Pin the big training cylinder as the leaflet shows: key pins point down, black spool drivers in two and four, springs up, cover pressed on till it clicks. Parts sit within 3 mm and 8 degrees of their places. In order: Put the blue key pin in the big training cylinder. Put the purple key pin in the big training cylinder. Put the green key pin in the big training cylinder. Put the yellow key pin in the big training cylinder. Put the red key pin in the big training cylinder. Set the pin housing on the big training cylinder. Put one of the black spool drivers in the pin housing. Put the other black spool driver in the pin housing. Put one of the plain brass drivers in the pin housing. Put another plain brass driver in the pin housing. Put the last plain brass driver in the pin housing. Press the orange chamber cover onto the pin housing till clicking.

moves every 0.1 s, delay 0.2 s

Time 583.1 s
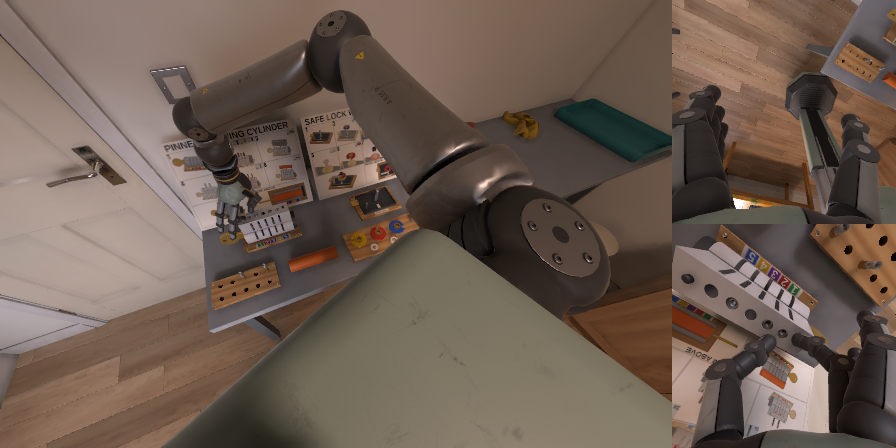C556 R431633352497600498453497412019t500481644i523588640m500517646r477587640e502531350 L373564253501600499575500566126t500576645i523426647m500426647r477426647e393487181 E459556

R498492460501501499500
R496497453501502499500
R496500450501502499500i500502498r500502498
R497503451501501499500
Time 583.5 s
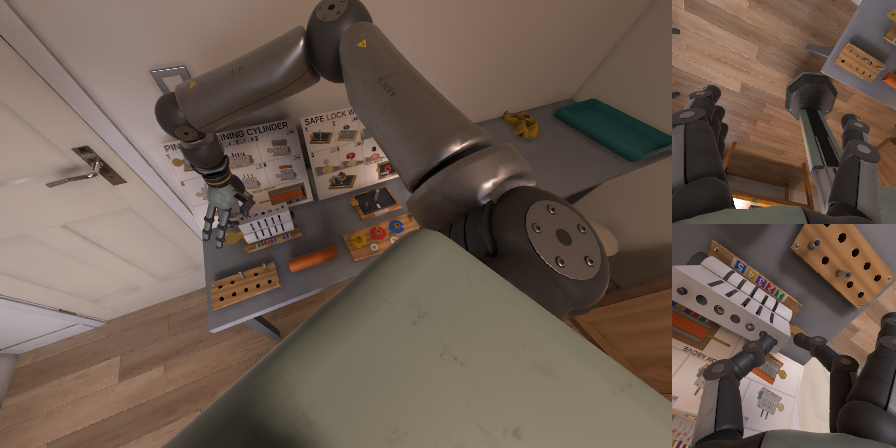C556 R430628339498600499452498412020t500480645i523601631m500518646r477601631e499528348 L373564253501600499575500566126t500576645i523426647m500426647r477426647e393487181 E459556

R497512455501501499500i500501499r500501499
R497524461e476515487
R499535474e480522490
R500541487e487527495
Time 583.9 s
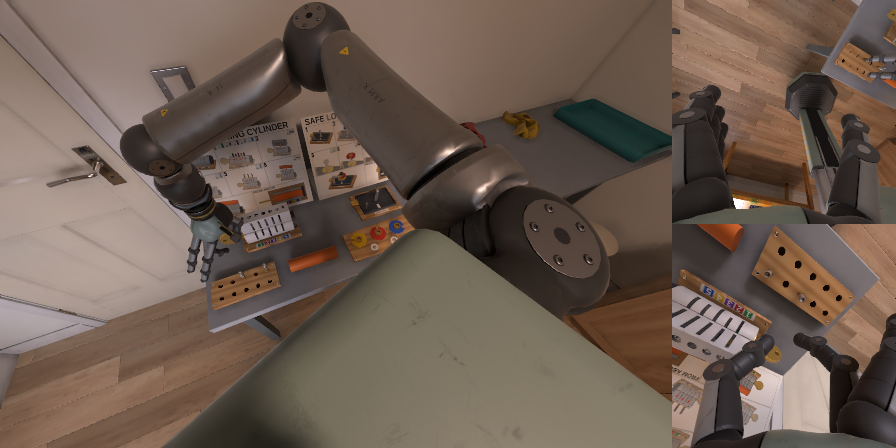C555 R428632318499600501450500413020t500480644i523602629m500518646r477602629e490532343 L373564253501600499575500566126t500576645i523426647m500426647r477426647e393487181 E459556

R502536496e492523497
R502524500
R501511500
R502503499
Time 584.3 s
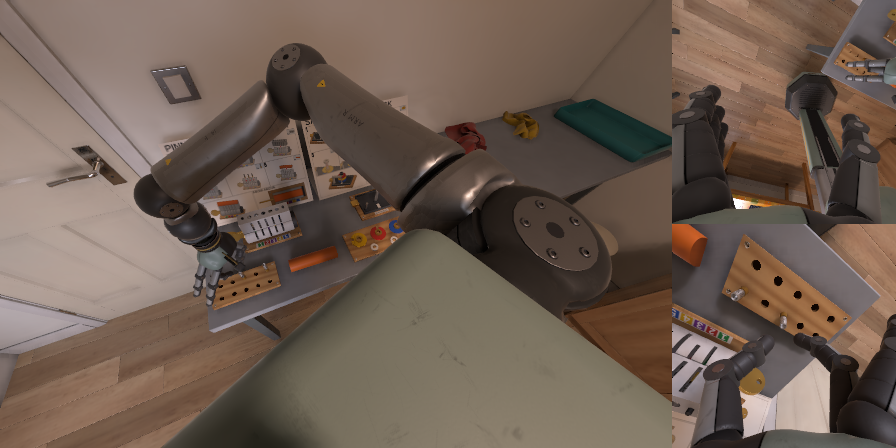C556 R427648313500600501450500414020t500480644i523602629m500518646r477602629e486541341 L373564253501600499575500566126t500576645i523426647m500426647r477426647e393487181 E459556

hold
hold
hold
hold
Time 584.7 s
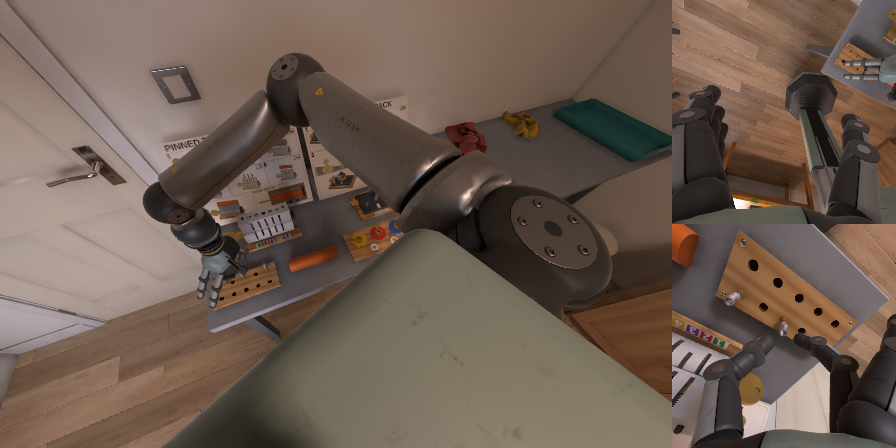C555 R427650313499600500450500413020t500480644i523602629m500518646r477602629e486542341 L373564253501600499575500566126t500576645i523426647m500426647r477426647e393487181 E459556

R501505500
R501511500
R501513500
R501511500t500501500m500499500
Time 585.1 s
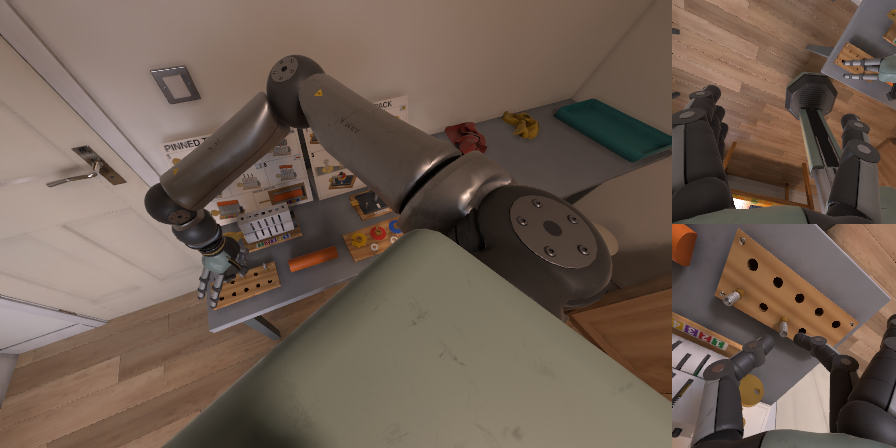C555 R427653313499600501450500413020t500480644i523602629m500518646r477602629e485544341 L373564253501600499575500566126t500576645i523426647m500426647r477426647e393487181 E459556

R501506500t500504500m500496500
R502502500
R502500500t500504500m500496500
Rt500504500m500496500
